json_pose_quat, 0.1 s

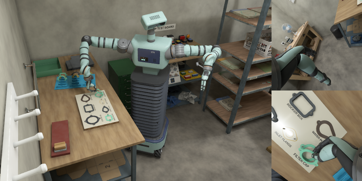R 381 -373 68, -41 62 -67, 42 -52 -74, 0, tips 12 35 104, 17 44 105, 3 45 105. L 322 458 224, 0 0 -100, -100 0 0, 81, tips 13 10 103, 18 -89 104, 3 -89 105. Base. Camera 1857 388 1126, -81 -23 -54, -28 96 1
{"right": {"position": [0.381, -0.373, 0.068], "rotation": [0.392, -0.867, -0.291, 0.105], "gripper": 0.000, "thumb": [0.012, 0.035, 0.104], "index": [0.017, 0.044, 0.105], "middle": [0.003, 0.045, 0.105]}, "left": {"position": [0.322, 0.458, 0.224], "rotation": [0.000, 0.707, -0.708, -0.001], "gripper": 0.081, "thumb": [0.013, 0.010, 0.103], "index": [0.018, -0.089, 0.104], "middle": [0.003, -0.089, 0.105]}, "base": [0.000, 0.000, 0.000]}

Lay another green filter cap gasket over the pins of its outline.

{"right": {"position": [0.385, -0.376, 0.059], "rotation": [0.392, -0.867, -0.288, 0.104], "thumb": [0.013, 0.046, 0.099], "index": [0.017, 0.038, 0.102], "middle": [0.003, 0.041, 0.103]}}
